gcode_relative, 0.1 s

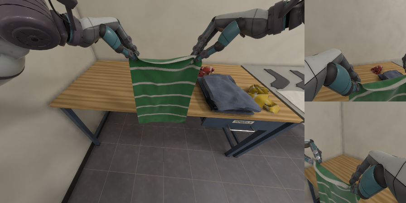R 622 -123 1188, -1 57 -82, 91 35 24, 0, tips 21 47 153, 32 64 155, 5 59 154. L 620 112 1184, 26 -60 -76, -95 0 -32, 0, tips 20 -47 154, 30 -64 155, 5 -59 154. Base. Head 5 45. Camera 236 7 1326, 70 6 -71, 9 -100 0

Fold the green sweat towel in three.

T1 G91 G1 X-0.2 Y-1.2 Z-14.4 A-0.4 B-0.5 C-0.4 S0.6
T2 G91 G1 X1.3 Y0.8 Z-14.3 A0.1 B0.7 C0.5 S0.0
